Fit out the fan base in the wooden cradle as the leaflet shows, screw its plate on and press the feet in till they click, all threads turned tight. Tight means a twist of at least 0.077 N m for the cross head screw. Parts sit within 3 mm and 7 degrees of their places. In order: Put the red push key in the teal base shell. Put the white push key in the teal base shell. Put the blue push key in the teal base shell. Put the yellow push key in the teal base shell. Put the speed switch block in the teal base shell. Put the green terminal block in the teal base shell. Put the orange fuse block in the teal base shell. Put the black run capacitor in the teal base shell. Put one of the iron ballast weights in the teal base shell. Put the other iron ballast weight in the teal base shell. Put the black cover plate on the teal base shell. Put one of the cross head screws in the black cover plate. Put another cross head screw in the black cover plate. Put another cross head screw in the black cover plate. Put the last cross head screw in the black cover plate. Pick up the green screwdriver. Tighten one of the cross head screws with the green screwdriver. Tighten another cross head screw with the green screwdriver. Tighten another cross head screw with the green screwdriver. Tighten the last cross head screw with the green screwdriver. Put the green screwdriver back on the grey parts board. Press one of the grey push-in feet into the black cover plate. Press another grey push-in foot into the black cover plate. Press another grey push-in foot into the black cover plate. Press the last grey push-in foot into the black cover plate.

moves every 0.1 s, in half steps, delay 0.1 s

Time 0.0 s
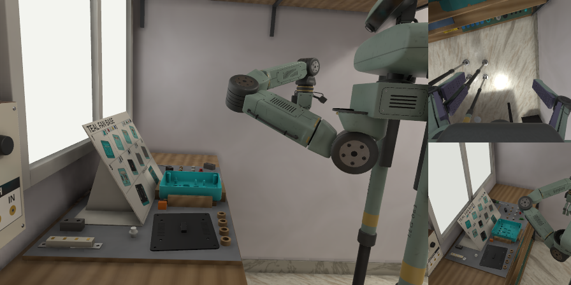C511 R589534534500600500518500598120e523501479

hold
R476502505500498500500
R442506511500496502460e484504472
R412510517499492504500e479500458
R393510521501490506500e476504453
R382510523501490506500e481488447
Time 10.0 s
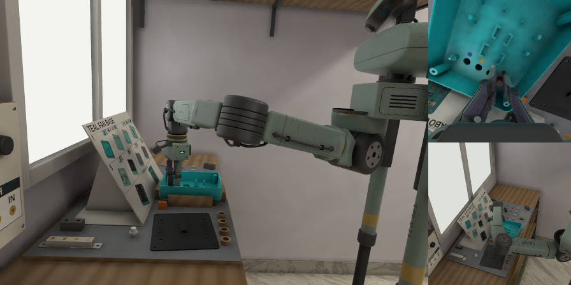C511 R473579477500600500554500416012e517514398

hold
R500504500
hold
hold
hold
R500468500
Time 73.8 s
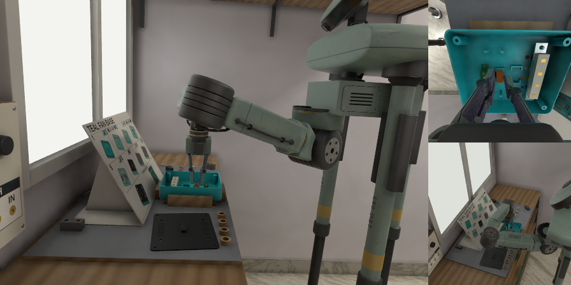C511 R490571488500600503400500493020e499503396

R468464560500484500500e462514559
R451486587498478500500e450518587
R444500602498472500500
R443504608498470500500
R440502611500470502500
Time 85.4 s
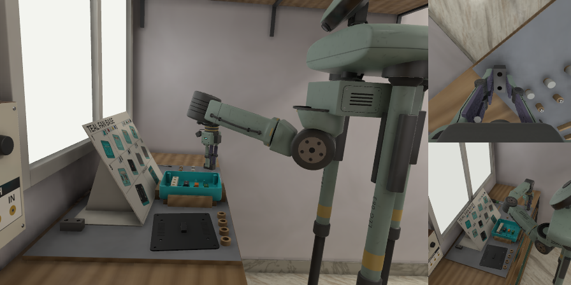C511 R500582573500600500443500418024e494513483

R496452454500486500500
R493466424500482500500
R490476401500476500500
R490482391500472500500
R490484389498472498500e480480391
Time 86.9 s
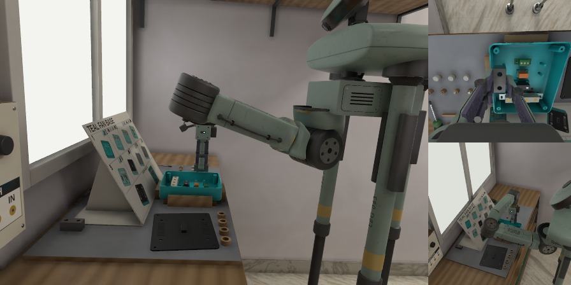C511 R493567501500600500504500400023e491505411

R499538494500498500500
R498526500
hold
hold
hold
R500504500
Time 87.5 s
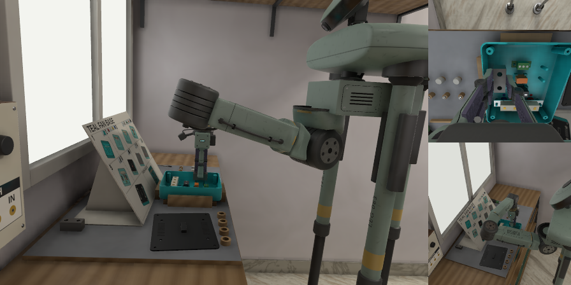C511 R493573500500600500505500400023e491507410

R502508500
R502510500
R500508500500500502500
R500506500
hold
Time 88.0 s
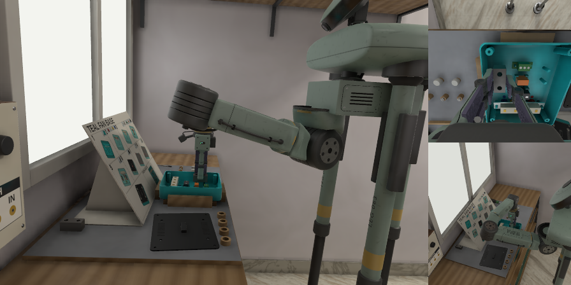C511 R493575500499600500505500400023e490508410

hold
hold
R500506500
R500514500
R500516500
R500516500500500500510
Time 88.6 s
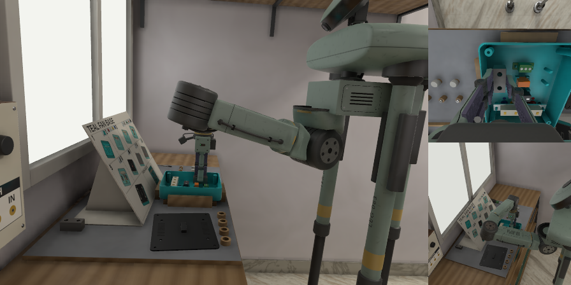C511 R493577500499600500505500400023e490509410

R500510500500500500504
hold
hold
hold
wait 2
R500466500
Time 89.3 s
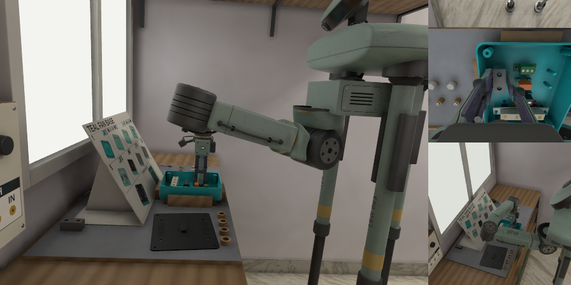C511 R493579500499600500505500400028e490509410

R498436498500502500500
R481436494500512500500
R462456485502528500512
R444480457502544502500e513526454
R439498427502556502500
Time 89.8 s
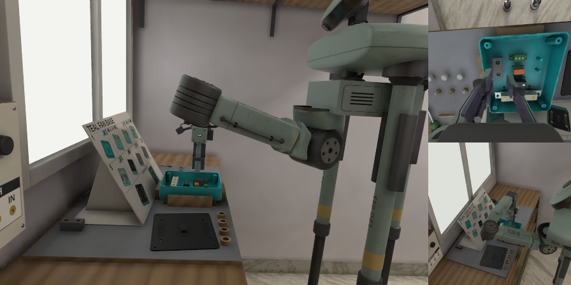C511 R487566498499600501490501400028e493508405

R455504402503566503500
R475504384503574505500
R492502379503574507500
R497500378502576509500
R495500376502580509500
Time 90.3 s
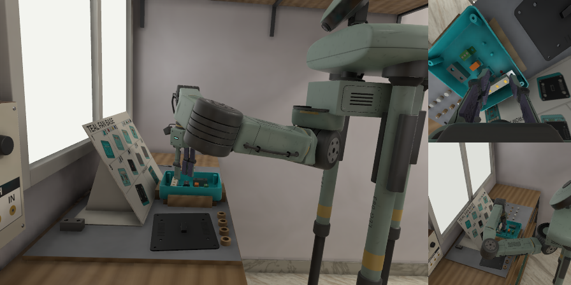C511 R479567469496600506433502426040e509520377

R495500376500582508500
R489502377500582510500
R480502381499582512500e595526444
R463500385499582512500e576514462
R445498391497584514500
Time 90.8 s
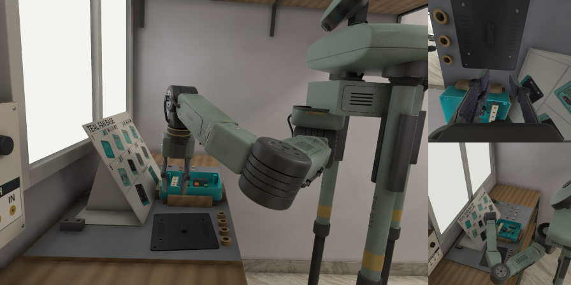C511 R475567436493599512401494492040e535531359

R425498407497582514500
R407496420496582516500
R394498441496580516500
R385498455496578518500
R378500468496576518500
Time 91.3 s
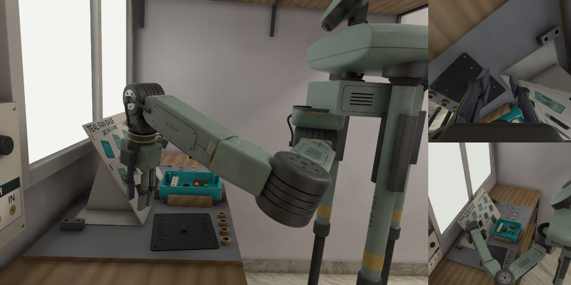C511 R452566414491598518423482562040e530535361

R377500480496574520500
R374506494496572520500
R381512510496566520500
R413522530496554518500
R445532543496542516500
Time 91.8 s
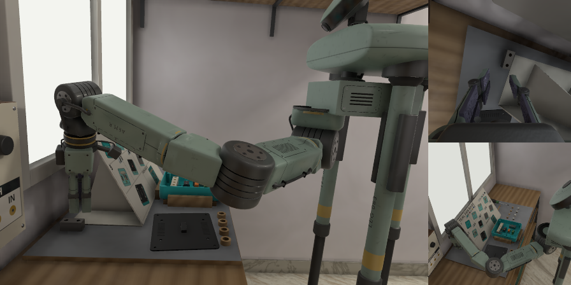C511 R422568411489597522479476595040e511534374

R475538537498526510500
R494536525499514506500
R501522513499506504500
R501506506500502502500
hold
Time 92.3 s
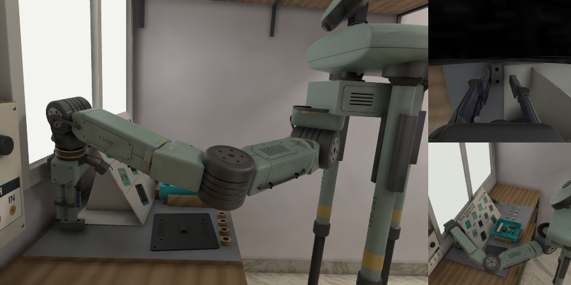C511 R417576417487596523497476597040e509538376

hold
R500516500
R500532500
R502538498
R500532500
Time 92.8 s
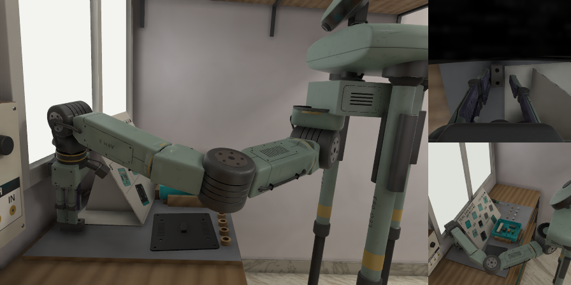C511 R417580417487596523497476597040e510540376

R500520500
hold
hold
R500498500500500500474
R500500500
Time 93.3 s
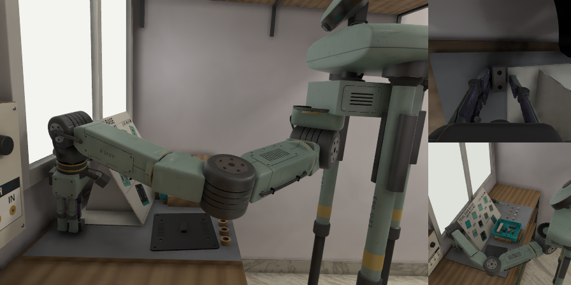C511 R418583417487596523497476597040e510541376

hold
hold
R500500500
hold
hold
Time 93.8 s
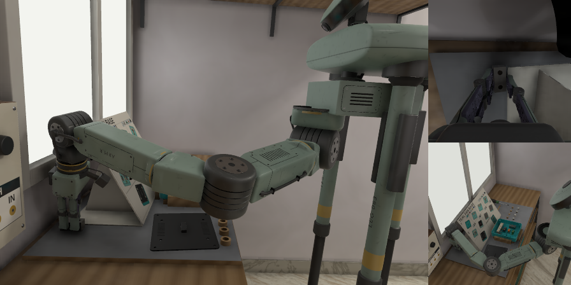C511 R417583417487596523497476597026e510541376

hold
hold
hold
R499470487501488496500
R501440476500474492500
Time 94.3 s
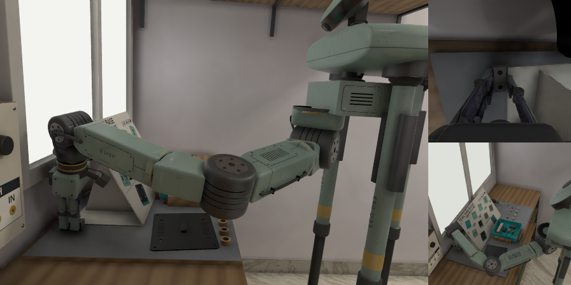C511 R418583417487596523496476597025e510540376

R521420464499456487500
R546420459498438483500e521460478
R579438469496426481500e545472463
R603460490497420479500e564462453
R616482512496416481500e565456455
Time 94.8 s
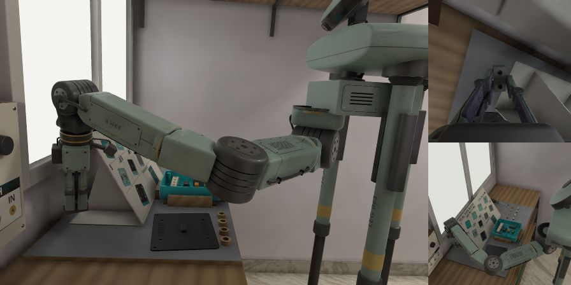C511 R430565409490598515445482581024e519529368

R614492532494414480500e555460467
R607502553494412482500e537466482
R591504570491412486500e513466497
R570504588491412488500
R555502603490410490500
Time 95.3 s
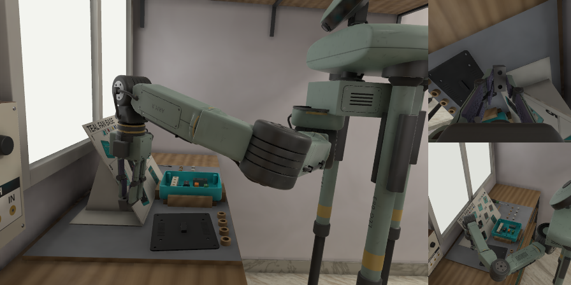C511 R457564421497600502401497515024e526519364

R539502609487412493500
R532500614487412495500
R532498614486412499500
R536498613485412501500
R549498608485412503500e441464579
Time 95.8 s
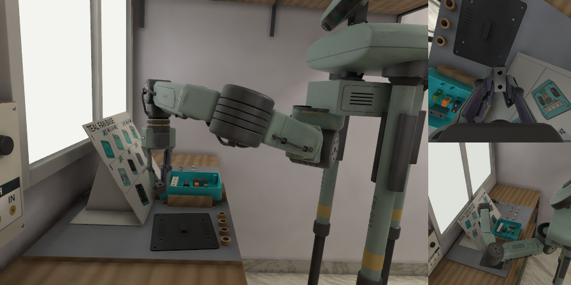C511 R468564451505599490422498438024e509505382

R561496600483414504500e451464579
R581494588482416506500e465458574
R591496568482424508500e471480557
R585508542484436507500e474506535
R565524521488452506500e483508521
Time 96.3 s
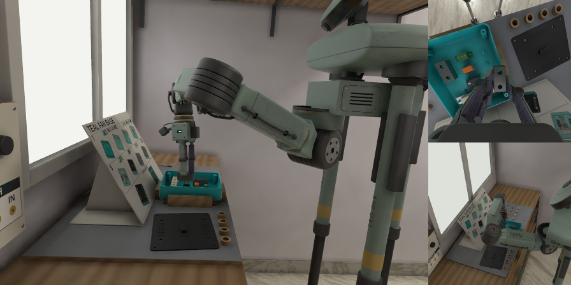C511 R487563474511597479485481403024e499498399

R534538506493472503500
R512544501498488500500
R502530500
hold
R500498500
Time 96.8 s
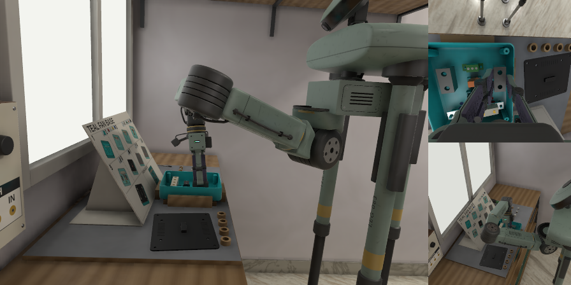C511 R494572475514596477502477403024e497501401

hold
hold
R500504500506498501500
R500508498514496503500
R500510498512498503500
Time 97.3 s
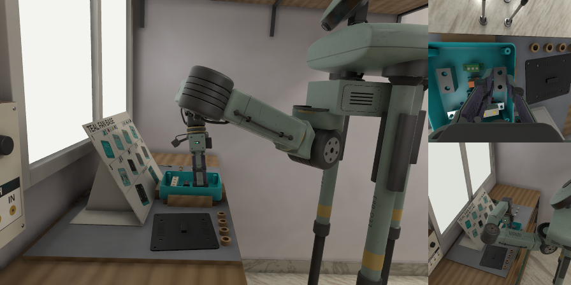C511 R494573475513598482504481402024e498502397

R500508498508498502500
hold
R500500500
hold
hold
R500506500
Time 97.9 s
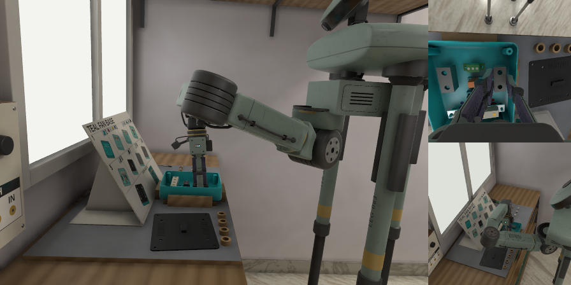C511 R494574475512598485505485401024e499503395

R500514500
R500518500
R500516500500500500510
R500510500500500500505
hold
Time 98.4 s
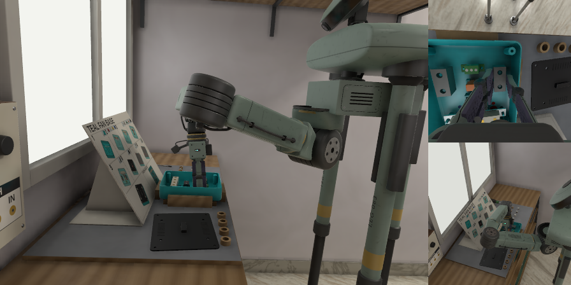C511 R494578475512598485505485401029e499505395

hold
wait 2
R500468500500498500500
R499442496500494502500
R499444479499478506500e524484475
R495466458500462508500e531510452
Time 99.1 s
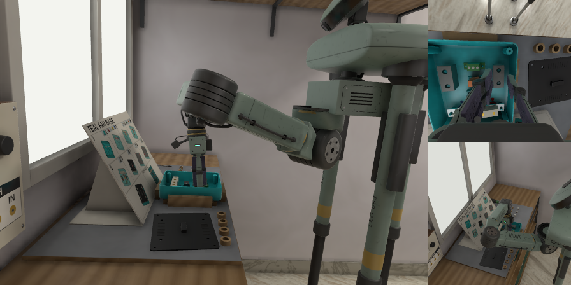C511 R494570474511598486509485402029e502501393

R489486430500442510500e553510428
R487500411499426514500e576496419
R486504407499420514500
R486502407501418513500e593494427
R486500407501418513500e584526429
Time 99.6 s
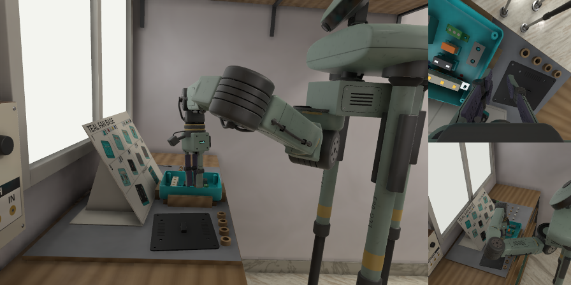C511 R491568454507599491565489425029e521501373

R487500405502416511500e586528435
R486500407504418509500e591508451
R487502413502422509500e589498461
R491522432503432507500
R494544456503444505500
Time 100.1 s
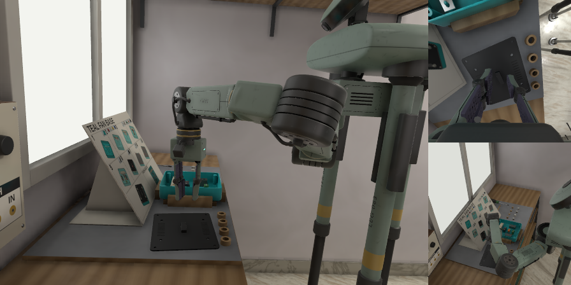C511 R487568429502600498600498490029e544506360

R497554479501462504500
R499546494502480502500
R500528500
R500510500500498500500
hold
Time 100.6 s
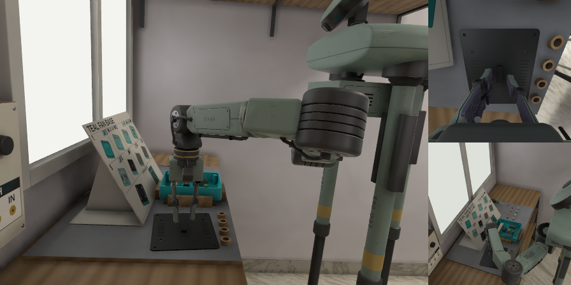C511 R486579425500600501599500515029e546509358

hold
R500514500
R498528498
R500532500500498500500
R500526500
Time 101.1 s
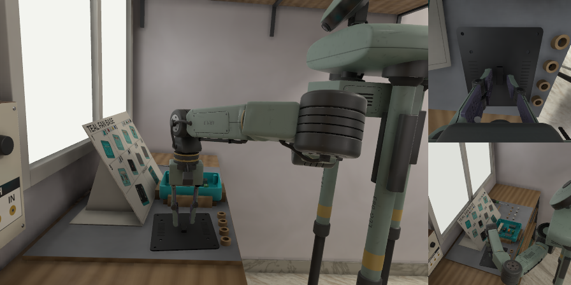C511 R486583425500600500599500516029e546510358

R500514500
hold
R500500500
R500500500500500500478
hold
hold
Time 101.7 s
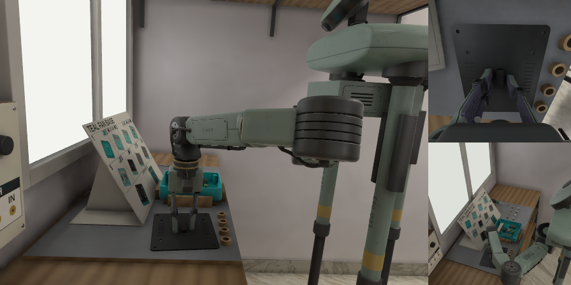C511 R486586425500600500599500517028e545511358

hold
hold
hold
hold
hold
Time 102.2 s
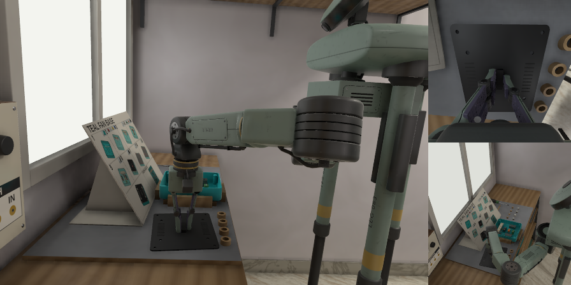C511 R486586425500600500599500517014e545511358

hold
hold
R500466500500510500500
R501432504500520500500
R501416515500536500500e501476506
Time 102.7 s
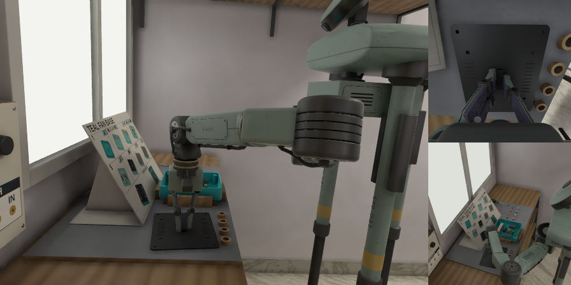C511 R486581425500600500599500512013e547508358

R502426527500550500500e483486511
R502452548500556500500
R503476566500558500500
R503494577500558500500
R503502577500558500500
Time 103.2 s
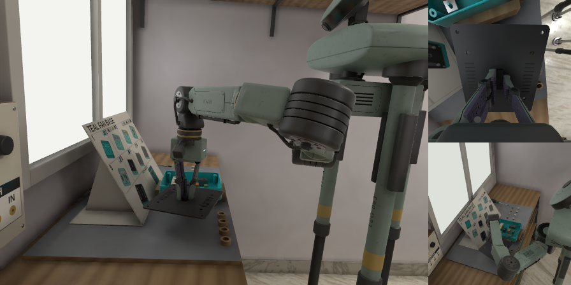C511 R487567437500600500594500465013e536506363

R503502577500560500500
R503502577500560500500
R503500579500558500500e427514543
R503498577502558498500
R505496579502560498500
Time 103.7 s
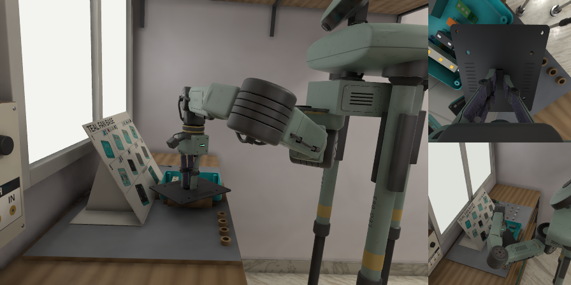C511 R488568458500600499561500421013e516508374

R504496581500560500500
R504496583500556502500
R504496581502554500500
R505502561502540500500
R502510535500524500500
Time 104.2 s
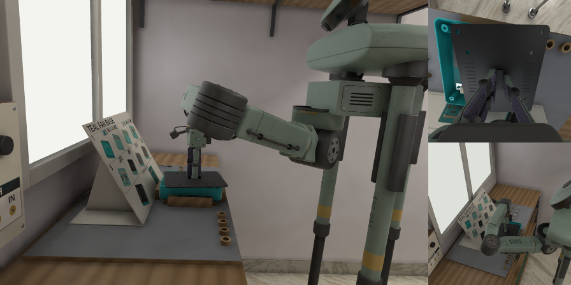C511 R489567479500600500512500401013e500509391

R501510515500510500500
hold
R500500500502500500500
hold
hold
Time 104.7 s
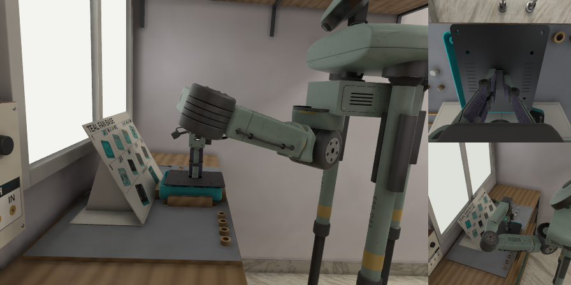C511 R489568482500600500505500400013e499510392

R494500507
R491500514
R488502516
R488502516
R491504514
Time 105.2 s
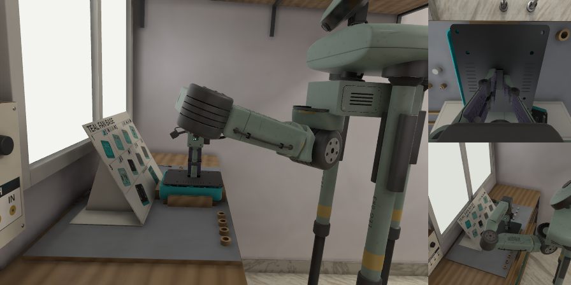C511 R487569485500600500505500400013e497510396

R493506511
R495508505
R498508502
R500508500
R502508500
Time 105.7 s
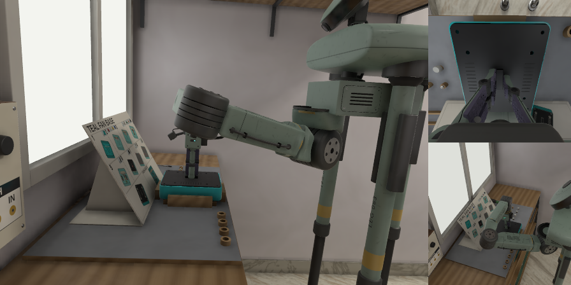C511 R486571487499600500506500400013e496510397

R500508500
hold
hold
R500498500
R500492500
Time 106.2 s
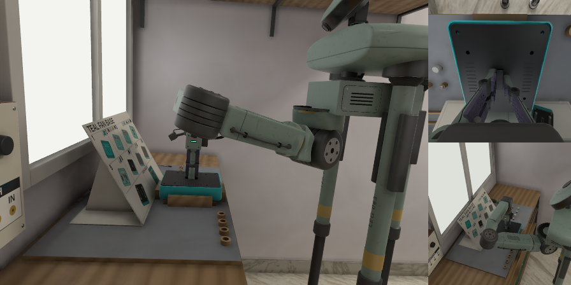C511 R486571487499600500505500400013e496510397

R500492500
R502496500
R502502500
R500506500
R500508500
